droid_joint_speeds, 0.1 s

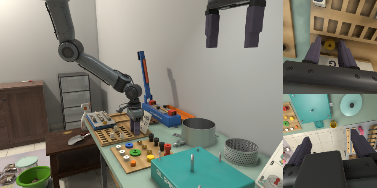R joints -27 118 4 127 -55 5 137, 340 -413 460, 0 0 -100, 0 -100 0, 94. L joints 5 11 -29 60 -22 -57 48, 358 167 26, 0 0 -100, 0 100 0, 40. Torso joints 733. Base. Camera -26 -740 455, 41 88 -23, 90 -43 -2

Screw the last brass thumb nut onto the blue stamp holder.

[0.00, 0.00, 0.00, 0.00, 0.00, 0.00, 0.00, 0.00, 0.00, 0.00, 0.00, 0.00, 0.00, 0.00, 0.00, 0.83, 0.000, 0.000, 0.000, 0.00]
